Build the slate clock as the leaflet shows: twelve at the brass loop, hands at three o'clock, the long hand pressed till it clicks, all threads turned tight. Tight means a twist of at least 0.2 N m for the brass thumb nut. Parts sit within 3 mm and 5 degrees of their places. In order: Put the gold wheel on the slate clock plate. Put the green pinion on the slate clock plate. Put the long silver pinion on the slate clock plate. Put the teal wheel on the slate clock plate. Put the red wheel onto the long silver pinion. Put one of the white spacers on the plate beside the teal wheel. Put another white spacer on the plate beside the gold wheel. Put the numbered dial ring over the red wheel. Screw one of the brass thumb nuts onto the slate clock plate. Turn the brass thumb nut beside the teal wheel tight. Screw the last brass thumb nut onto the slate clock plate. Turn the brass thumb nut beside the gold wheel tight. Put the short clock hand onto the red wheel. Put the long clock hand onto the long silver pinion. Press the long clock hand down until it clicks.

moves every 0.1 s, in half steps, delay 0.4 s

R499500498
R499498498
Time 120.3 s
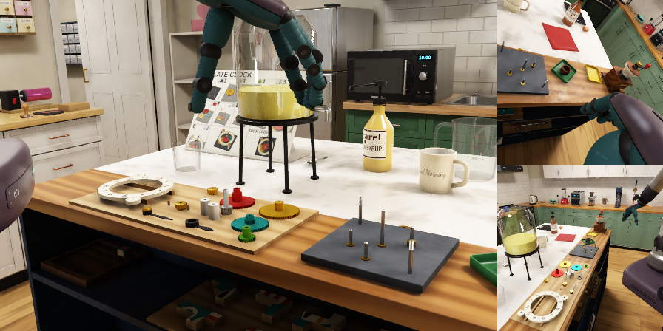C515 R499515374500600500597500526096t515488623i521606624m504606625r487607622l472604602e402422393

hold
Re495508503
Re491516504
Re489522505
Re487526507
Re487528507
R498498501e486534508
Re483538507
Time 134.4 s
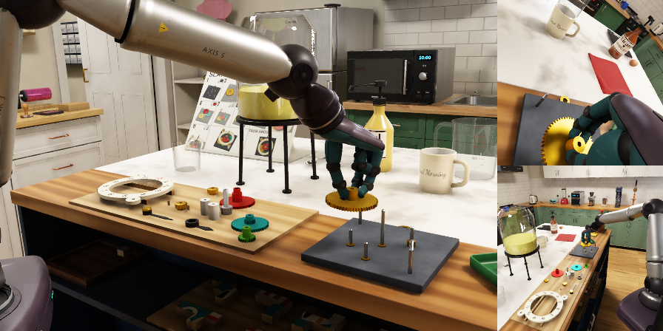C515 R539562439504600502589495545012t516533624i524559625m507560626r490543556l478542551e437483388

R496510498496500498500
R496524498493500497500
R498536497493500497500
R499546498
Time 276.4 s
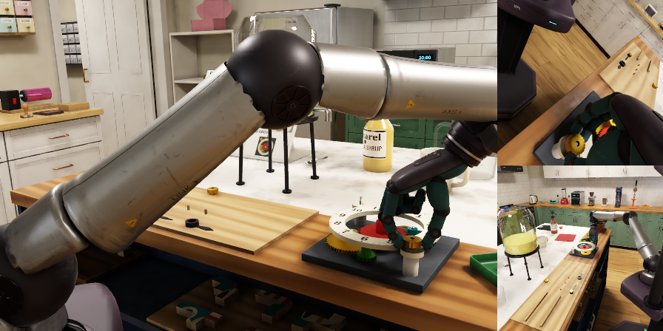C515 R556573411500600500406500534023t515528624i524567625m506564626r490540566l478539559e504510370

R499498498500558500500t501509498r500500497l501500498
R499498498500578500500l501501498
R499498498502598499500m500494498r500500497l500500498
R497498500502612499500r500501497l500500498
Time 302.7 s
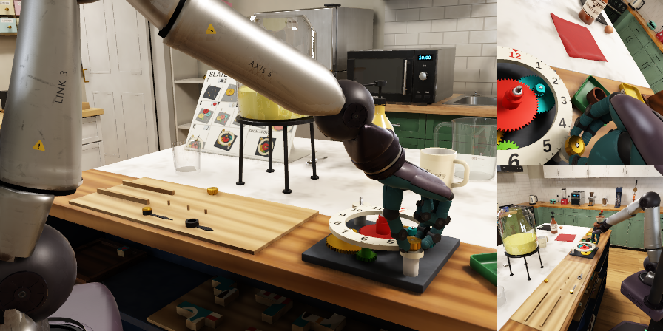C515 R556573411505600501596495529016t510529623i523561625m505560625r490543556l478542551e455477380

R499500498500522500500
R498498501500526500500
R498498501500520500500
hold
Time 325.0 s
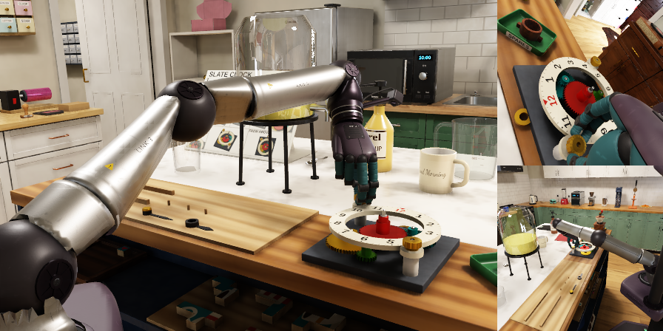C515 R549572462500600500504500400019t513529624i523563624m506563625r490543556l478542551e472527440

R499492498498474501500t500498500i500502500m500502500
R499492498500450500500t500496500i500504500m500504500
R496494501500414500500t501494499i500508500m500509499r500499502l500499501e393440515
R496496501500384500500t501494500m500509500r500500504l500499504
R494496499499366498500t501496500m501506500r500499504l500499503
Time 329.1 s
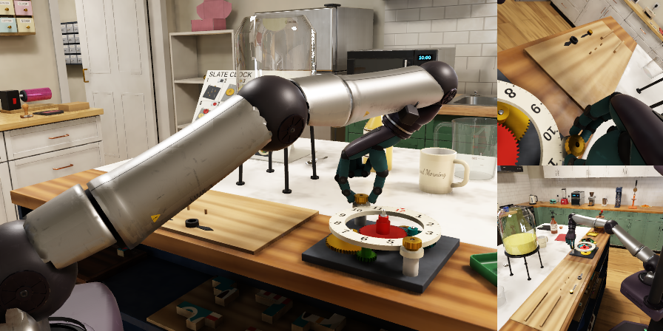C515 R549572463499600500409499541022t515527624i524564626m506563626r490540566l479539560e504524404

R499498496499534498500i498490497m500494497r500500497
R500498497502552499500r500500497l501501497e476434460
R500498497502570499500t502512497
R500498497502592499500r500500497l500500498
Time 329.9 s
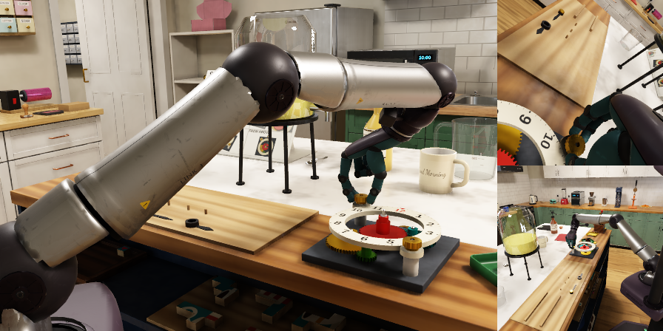C515 R549573463500600500428500570019t515528624i524562626m507562624r490540561l479540555e501513397

R499498496500626497500
R498498497500622497500
R498498497499618498500t503513497m499495499r499501499l500501499
R498500497499612498500
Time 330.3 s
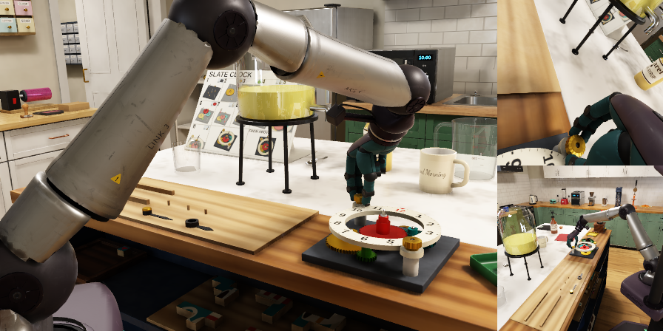C515 R549573463499600500491500600019t514528624i524561626m507561624r490541558l479540553e488496389

R499500498499606498500e401496595
R499500498500602497500
R497500500499606498500
R497498500499612498500
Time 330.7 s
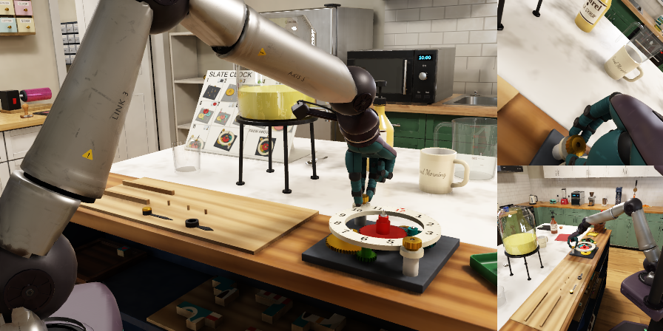C515 R549573462499600499559501580019t514528624i524562626m506562625r490542556l478541551e470485393

R497498500496620498500
R497496500496624498500e445600640
R498496501496626498500
R497498502496626498500
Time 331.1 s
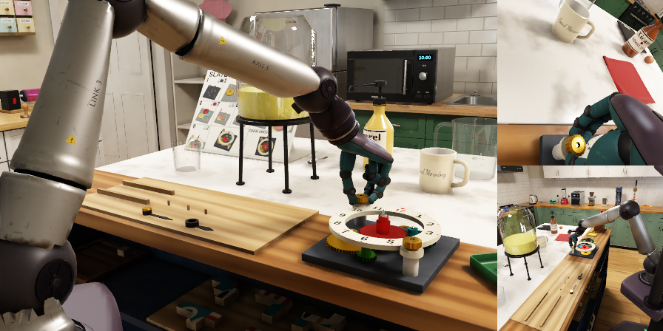C515 R549573462498600501595501530019t515528624i524562626m506561625r490542556l478541551e454486409

R497498502496626498500
R497498502497626500500t504515496i499493498m500496498r500501499
R497498502497618500500
R497498502498606501500
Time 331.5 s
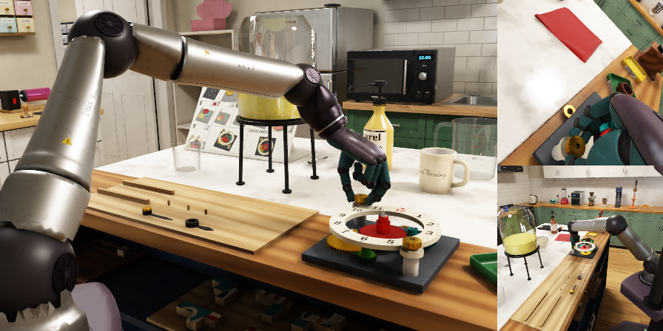C515 R549573462499600501591501459019t514527624i524561625m506561625r490542556l478541551e444500431

R497498500497584502500t506514496r500501500
R497498500500564503500
R497498500500540503500
hold
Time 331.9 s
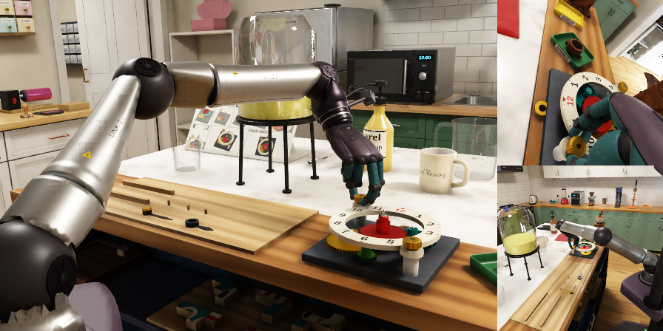C515 R549573462501600501540500409019t513528624i524561626m506562625r490543556l478541551e455518442

Rt507513496i498492497m500493497
R498498501498502501500
hold
hold
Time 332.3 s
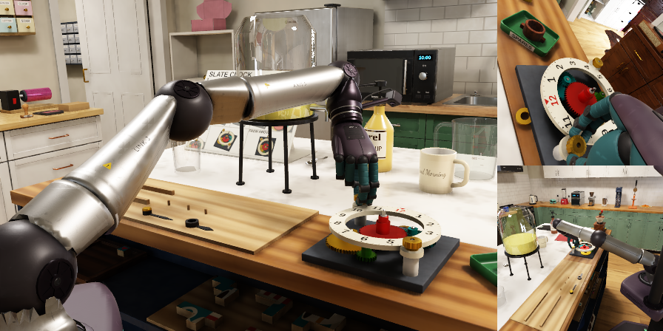C515 R549573462500600500505500400019t513529624i524561626m506563625r490543556l478542551e470527441

hold
R498496501500496500500t503508498i499494498m500496498
R498494501500492500500t501501500i500499500m500499500
R497492500500472500500t500498500i500502500m500502500
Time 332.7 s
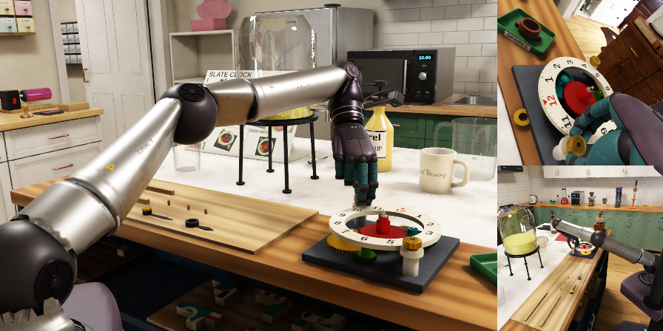C515 R549573462500600500503500400019t515529624i523562626m506562625r490543556l478542551e472528440

R499492498500450500500t500496500i500504500m500504500
R497492500500414500500t500492500i500510500m500508500r500499501l500499501
R497496500500384500500m500509499r500499502
R494496499498364501500t501497501m501506500r500498506l500499504e372400476
R493498497497358500500r500499504l501499504
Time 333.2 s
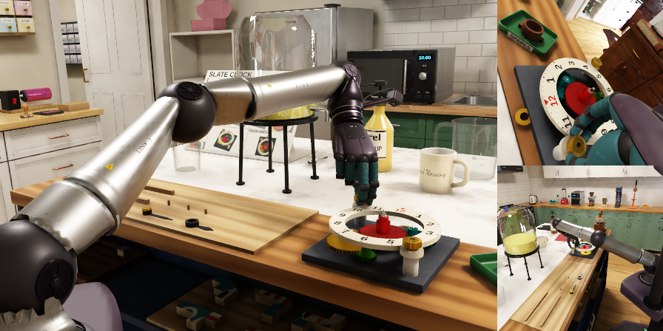C515 R549572462500600500508500400021t514527624i524563626m506564626r490543556l478542551e471527441

R493500497499356498500r500497504l501499506
R494502499499356498500m500499500r500499505
R494502499499362498500l501500504
R496500501500370497500l500500502
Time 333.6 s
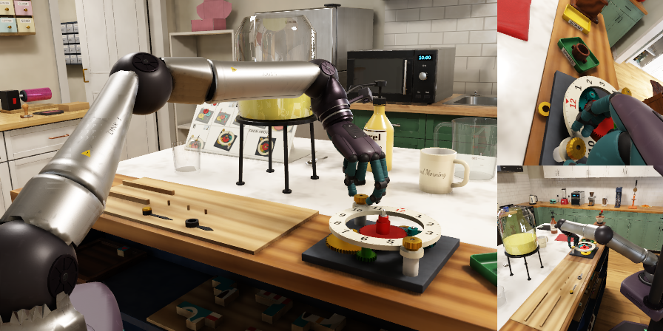C515 R550572463499600501562501422038t514520624i524572626m506573625r490542558l478540552e452513440

R496496501500380497500
R497494500502388496500r500500501
R498492501502392496500
R498492501503392498500
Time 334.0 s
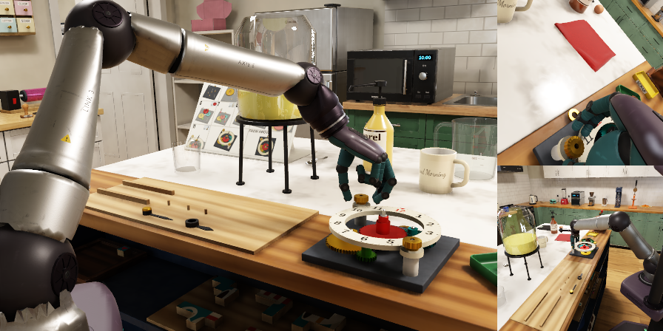C515 R549572462498600500600502494037t515521625i524573626m506573625r490540565l479539558e446494424

R500490500503388498500e597512416
R500492500503382500500
R500492500503372500500
R500494500504362502500
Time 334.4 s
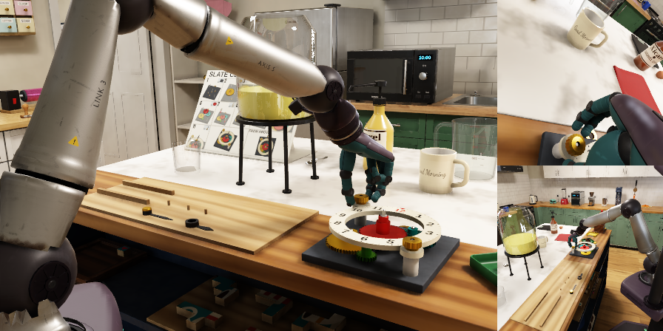C515 R549573462499600499582502558037t515521625i524573626m506573625r490540566l478539559e459484403

R499494498504356502500
R500496497504356502500
R501496494504358502500
R501498494502366503500
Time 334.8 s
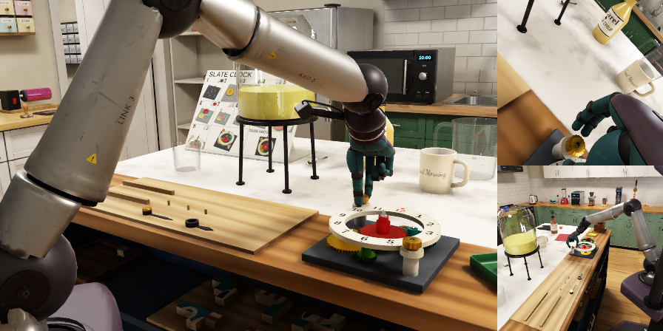C515 R549572463500600498527502596037t515521625i524573626m506573625r490540566l478539559e476488391

R500500493501386502500
R498500494500414503500
R497498492498448501500
hold
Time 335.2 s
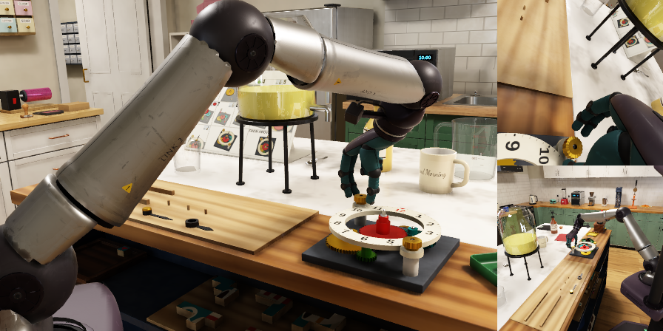C515 R549572463501600500447501585037t515521625i524573626m506573625r490540566l478539559e495504392

hold
hold
R498500497
hold
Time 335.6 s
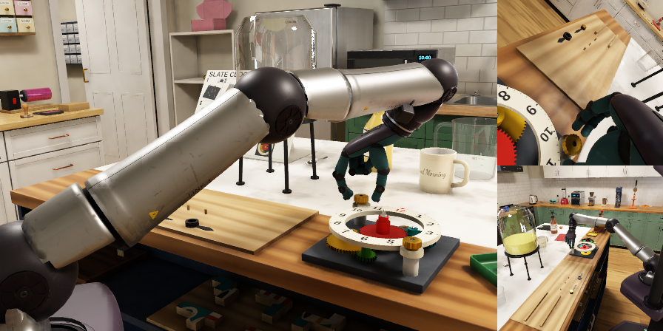C515 R549572463500600500410500544037t515521625i524573626m506573625r490540566l478539559e504522403

hold
R499500498t500504500i500496500m500498500
R499502498t500506500i500493500m500495500
R499504498t500506500m500495500
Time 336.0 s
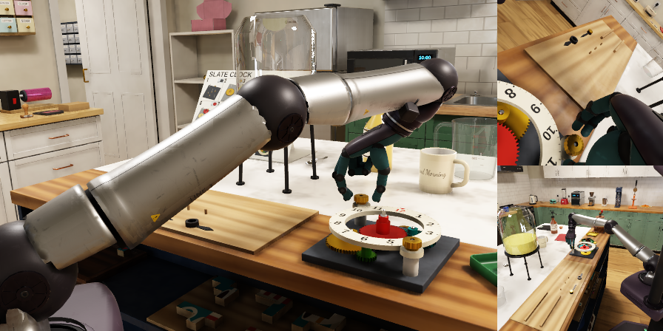C515 R549572462500600500409500541037t515521625i524573626m506573625r490540566l478539559e504524404

R498504497t500506500i500493500m500495500
Rt500506500i500493500m500495500
Rt500505499i500498499m500495500
Rt500500499m500495500
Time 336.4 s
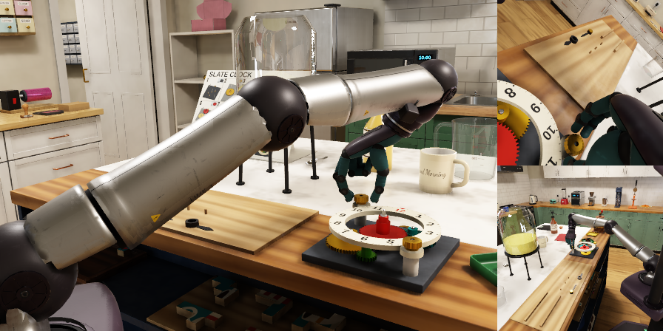C515 R549572463500600500409500541029t515525625i524568626m506569625r490540566l478539559e504524405

Rm500497500
R498498497500506500500t500508498i499493499m500498499r500500499
R498498497500512500500t501513497i499491499m500497498r500500497l501500497
R498498497500524500500t501513497m500496498
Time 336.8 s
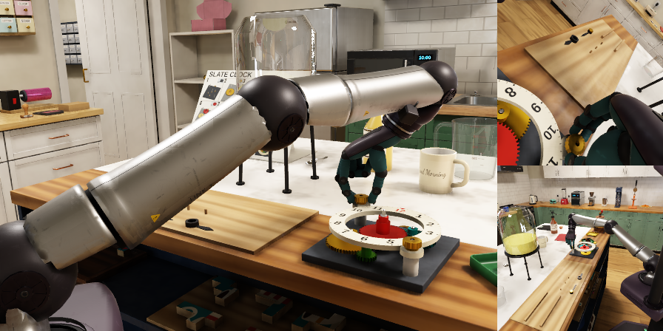C515 R549573463500600500409500541021t515529625i524565626m506564626r490540566l478539559e504524404

R498498497502538499500i499492498r500500497
R499498498502558499500t502512497r500500497l501501498e475430454
R499498498502578499500l501501498
R499498498500598500500t503513497m499495498r500500497l500500498
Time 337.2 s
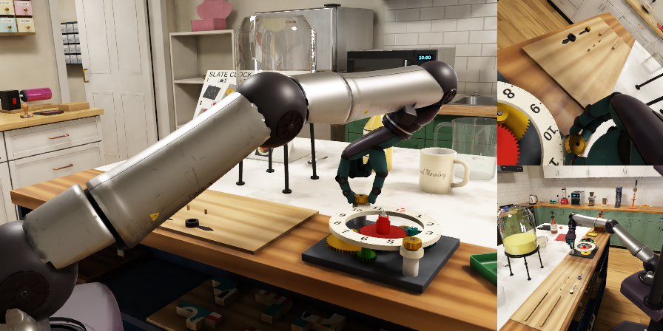C515 R549573463500600499411500545019t515529624i524564626m506563625r490540564l479539558e504523403

R499498498500612500500r500500497l500500498
R499498498502622499500t503514497i498492498l500500498
R498498497502626499500t503515496r500501498l500501498
R498498497502626499500t503517495r500501498l500501498e392418501
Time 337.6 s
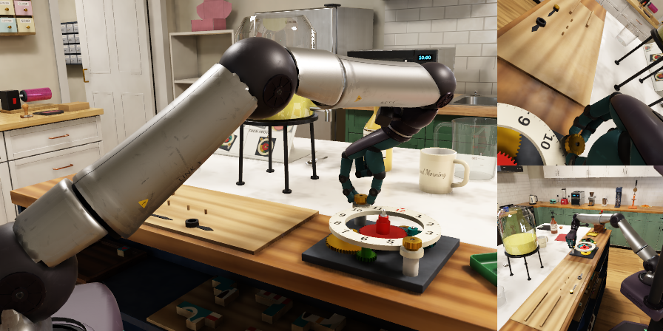C515 R549573463500600500432500573019t514529624i525563626m507563625r490540561l479540555e500512396

R499498498502624499500t503518495i498491497
R497498500500620497500t503517495m500495498r500501499l500501499
R497500500500616497500
R497500500500610497500t504517495r499501499
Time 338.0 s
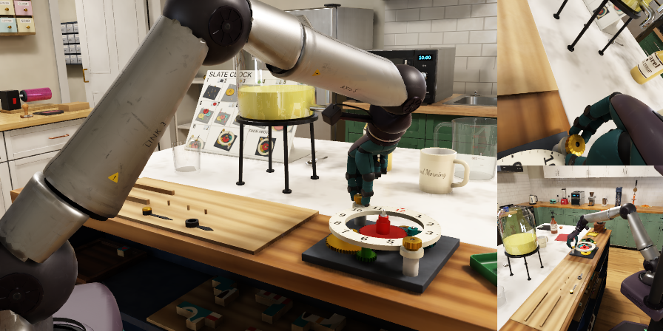C515 R549573462499600499497501600019t514529625i524563626m506562625r490540558l479541552e487495389

R498500501499608498500
R498500501499608498500
R498498501499612498500r500502499e401544637
R498498501498616497500
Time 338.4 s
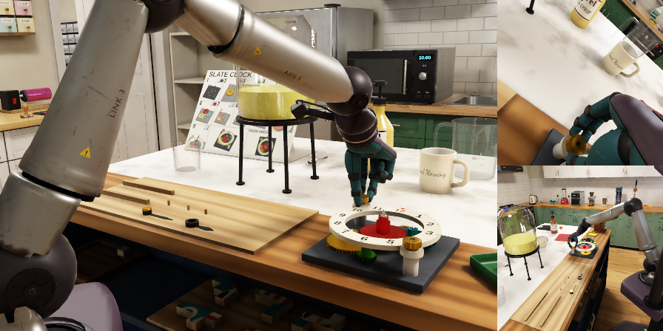C515 R549573462499600500563501577018t514529624i524563626m506563625r490541557l478542551e469485394

R498496501495620496500
R500496503495624496500
R500496503496626498500
R500496503496626498500
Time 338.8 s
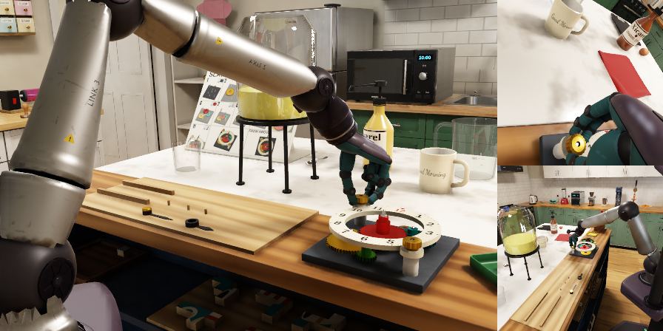C515 R549573462498600501597502523018t514529624i524563626m506562625r490543556l478542551e453487411

R498496501497626500500
R498498501497624500500t506517495
R500498500497614500500
R498498501496598501500
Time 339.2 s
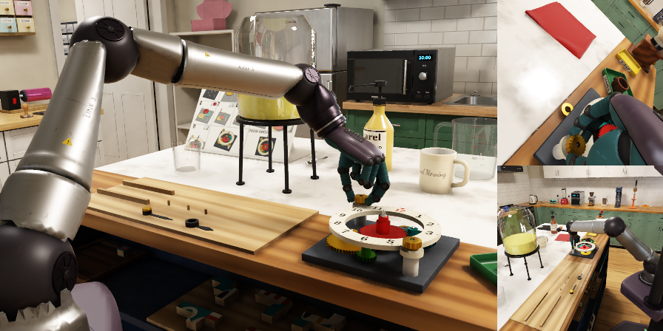C515 R549573462499600501588501452019t513529624i524562626m506562625r490543556l478542551e444502433

R497498500497576502500
R497498500498554501500
R499498498500532503500
hold
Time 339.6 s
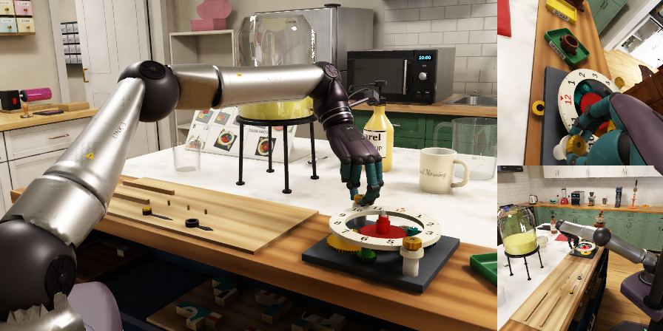C515 R549573462501600501535501406019t513529624i524562626m506563625r490543556l478542551e457519442

hold
hold
hold
R499496498500496500500t505511497i499494498m500496498
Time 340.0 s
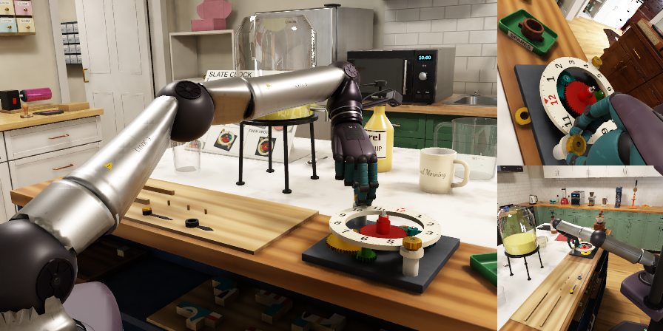C515 R549573462500600500504500400019t513530624i524563626m506563625r490543556l478542551e471527441

R499494498500492500500t501503500i500499500m500499500
R497492500499474498500t500498500i500502500m500502500
R497490500497450500500t500497500i500503500m500504500
R497492500497414500500t501494500i500508500m500506500r500499501l500500501
R497494500500384500500t501492500i500509500m500509500r500498504l501498503e372420500
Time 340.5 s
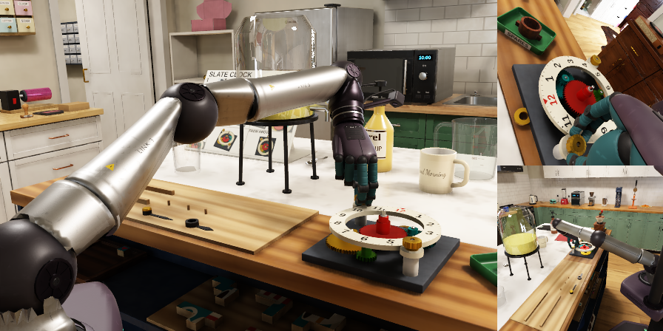C515 R549573462500600501503501400019t513529624i524563626m506563625r490543556l478542551e472528440

R496496498500364500500t501495500m500506500l500499503
R493498497499358498500r500498506l501498505
R493500497499356498500t501500500m501500500r500500504l500499503
R494502499498356497500i500500499r500500504l500500503
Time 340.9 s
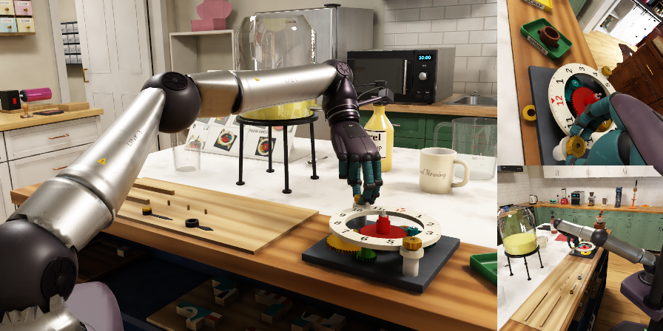C515 R550572463500600500528500404027t513526625i524567626m506567625r490543556l478542551e463522442

R496502501499362498500r500500502l500500502
R496500501500370497500r500500502
R497496500500380497500r500500502l501500501
R497494500502388496500l501500501
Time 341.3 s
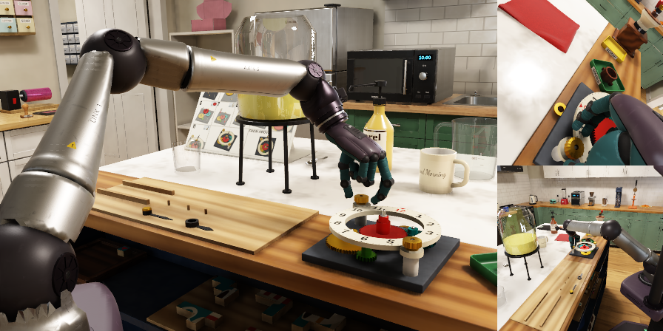C515 R549572462499600501589502454038t514521625i524573626m506573625r490541562l478539556e445504434

R497492500502392496500r500499501
R498492501502392499500
R500490500502388499500e595510417
R500492500503382500500
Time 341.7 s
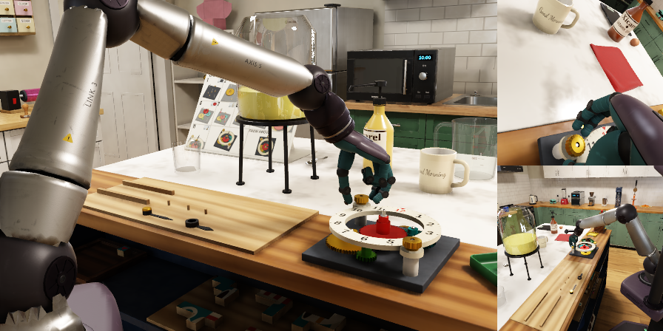C515 R549573462498600500596502529038t515521625i524573625m507573625r490541565l478540558e452488413

R500492500504372499500
R500494500506362501500
R502494499504356502500
R500496497504356502500
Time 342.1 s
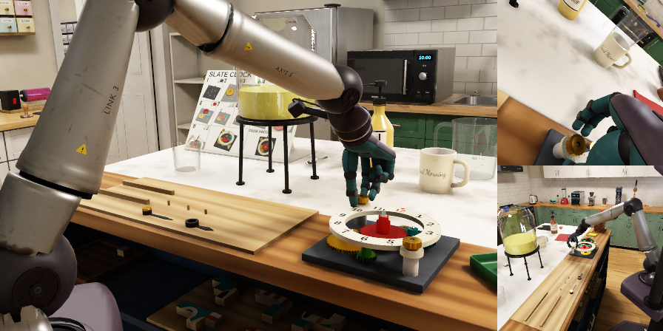C515 R549573462499600498559502580038t515521625i524573625m507573625r490540566l479539559e467485395

R501496494502358503500
R500498493502366503500
R500500493501386502500
R500500493500414503500
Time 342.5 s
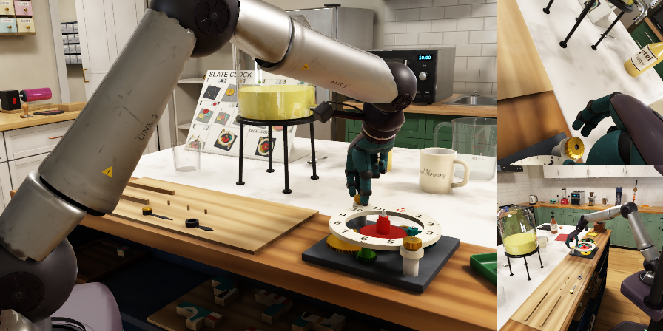C515 R549572463501600499486501599038t515521625i524573625m507573625r490540566l479539559e486494389

R497500492498448501500
hold
hold
R498498497
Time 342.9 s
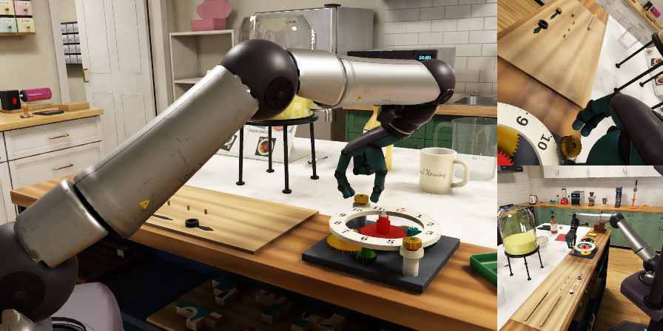C515 R549572463501600500420500560038t515521625i524573625m507573625r490540566l479539559e501515398

hold
hold
R498500497t500503500i500499501m500498500
R498504497t500506500i500496501m500495500
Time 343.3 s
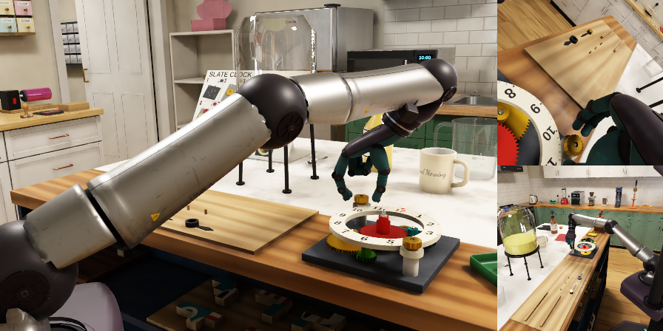C515 R549572462500600500409500541038t515521625i524573625m507573625r490540566l479539559e504523404

R498504497m500495500
R498504497t500505500i500493500m500495500
Rt500505500i500493500m500495500
Rt500505500i500493500m500495500
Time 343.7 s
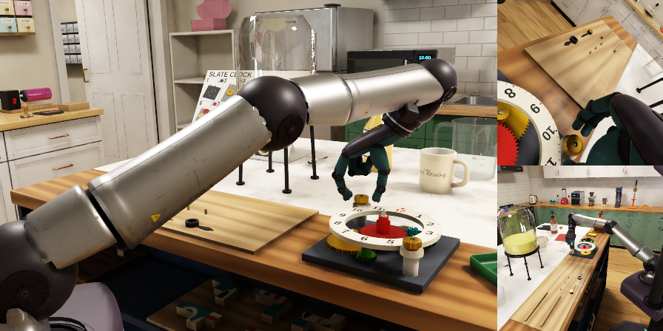C515 R549572463500600500409500541037t515521625i524573625m507573625r490540566l479539559e504524405

Rt500500499i500493500m500495500
Ri500498499m500495500
R498500497500506500500t500506498i499496498m500498499
R499500496500514500500t501513497i499494498m499497498r500501498l500500499
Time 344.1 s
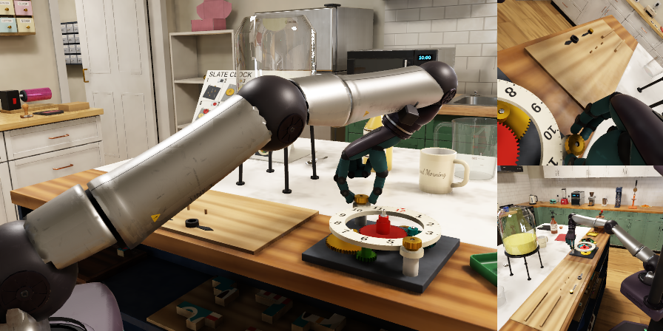C515 R549573463500600500409500541024t515528625i524566626m507566625r490540566l479539559e504524404

R499498496500526500500t502518496i499491498m499495497r500500497l500500497
R499498498502538499500r500500497
R499498498502558499500i498491497r500500497l501500498e474430457
R499498498502576499500r500500497l501501498
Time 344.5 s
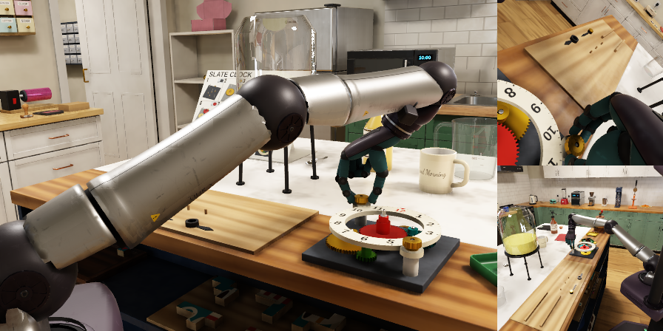C515 R549573463500600500409500541021t515527624i524563626m507562626r490540566l479539559e504523404

R499498498500598500500r500500497l501501498
R497498500502612499500
R497498500502622499500r500501497l500500498
R499498498502624499500
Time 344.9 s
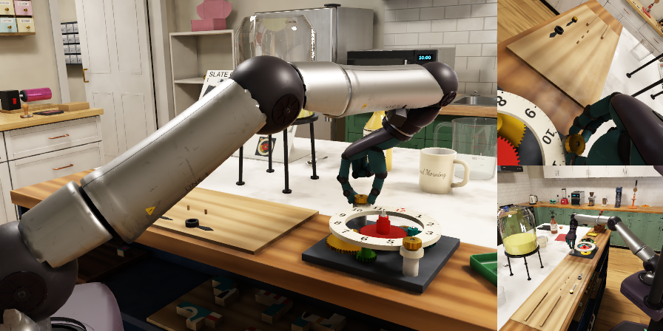C515 R549573463500600500419500559019t514530624i525563626m506563625r490540562l479540556e502516399

R499498498502626499500r500501497l500500498
R499498498502626499500
R497498500500622497500e393450542
R497498500500616497500r499501499l500501499
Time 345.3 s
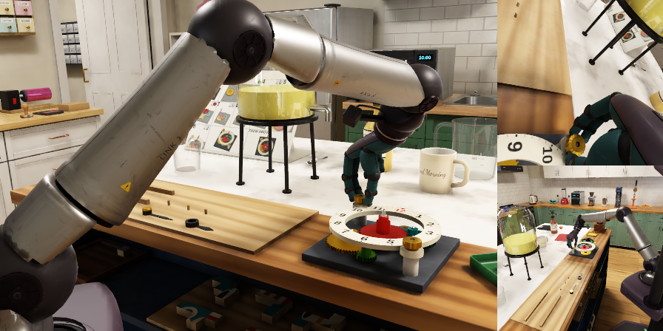C515 R549573463500600499469501595019t514529624i524563626m506562625r490540559l479540554e491498390

R497500500500610497500
R497500500500606497500
R498500501499606498500e400522621
R500498500499610498500
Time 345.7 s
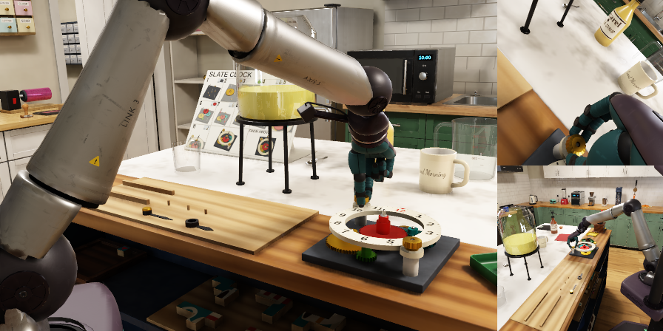C515 R549573462499600499542501591019t514529624i524563626m506562625r491541557l479540552e473487391

R498498501498616497500
R498496501498622497500
R498496501496626498500
R498496501496626498500
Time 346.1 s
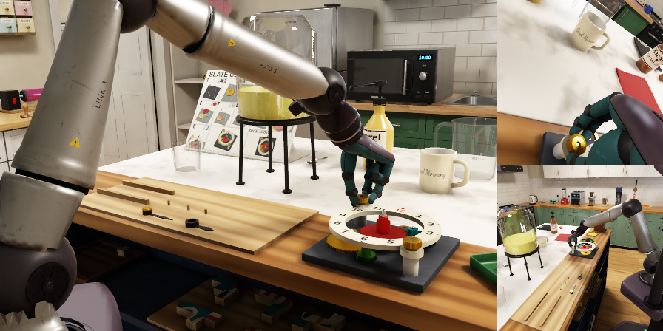C515 R549573462499600501588501547018t514530624i524563626m506563625r490542556l478541551e457485406

R498496501496626498500
R498496501496626498500
R498498501496624501500t505516496r500501500
R498498501496614501500
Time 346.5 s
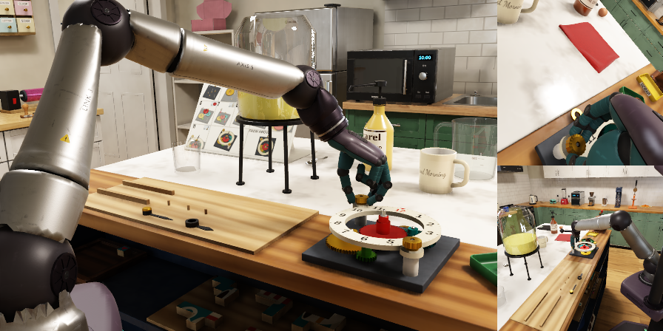C515 R549573462499600502598502478019t514529624i524563626m506563625r490542556l478541551e444497428

R497498500497598502500
R497498500498576501500
R499498498498554501500
R499498498498532501500
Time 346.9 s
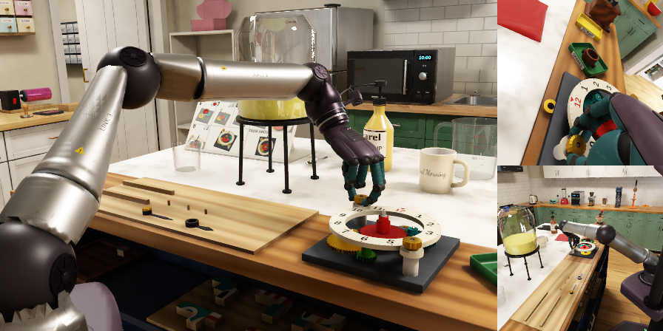C515 R549573462500600501556501417019t513529624i524562625m506563625r490542556l478541551e452515441

Rt507516495m500493497
hold
hold
hold
